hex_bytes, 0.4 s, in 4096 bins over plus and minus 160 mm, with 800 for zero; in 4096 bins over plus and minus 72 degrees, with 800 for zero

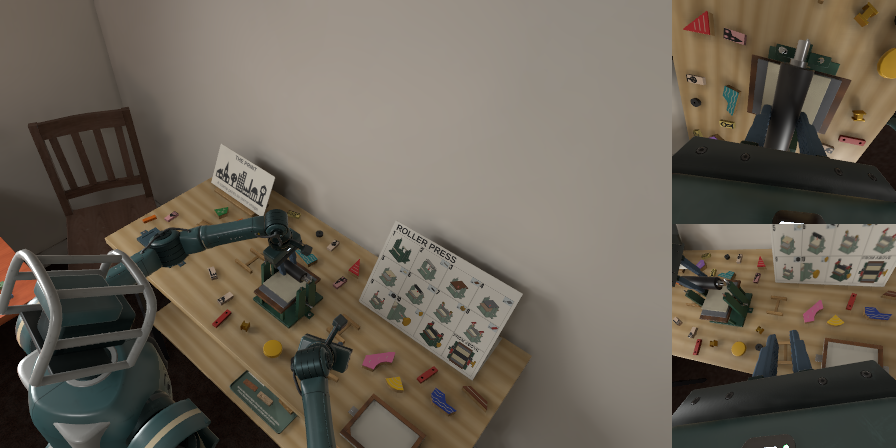R 46 1027 646, 23 71 66, 94 1 -34, 18. L -89 1133 981, 12 98 13, -64 17 -75, 35. Base. Camera 1298, 3 69 72, 100 -5 0

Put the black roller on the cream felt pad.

800800800800800800D6D7E684698D800800800FFF800800800
